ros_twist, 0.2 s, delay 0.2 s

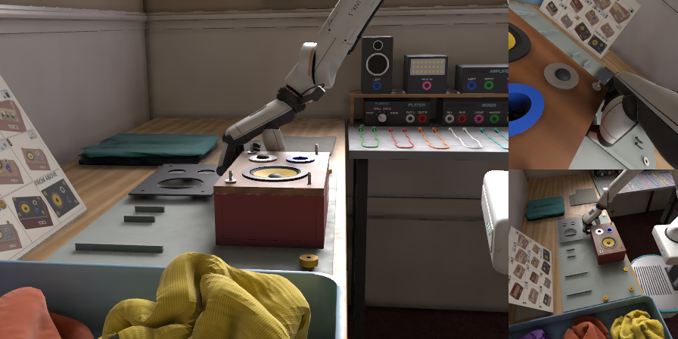R 623 -146 17, 0 9 -100, 94 33 3, 1, tips 24 48 155, 26 80 157, 9 61 100, -14 57 89, -30 56 81. Base. Camera 257 999 347, 29 -93 -23, -96 -29 -2

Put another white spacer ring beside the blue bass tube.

twist: {linear: {x: 0.002, y: 0.002, z: 0.217}, angular: {x: 0.00, y: 0.00, z: 0.00}}
gripper: {position: 0.000}
thumb: {thumb_x: 0.000, thumb_y: 0.000, thumb_z: 0.000}
index: {index_x: 0.000, index_y: 0.000, index_z: 0.000}
middle: {middle_x: 0.001, middle_y: 0.001, middle_z: -0.017}
ring: {ring_x: 0.001, ring_y: 0.005, ring_z: -0.018}
little: {little_x: -0.004, little_y: 0.005, little_z: -0.012}
cmd_vel: {linear: {x: 0.000, y: 0.000}, angular: {z: 0.00}}
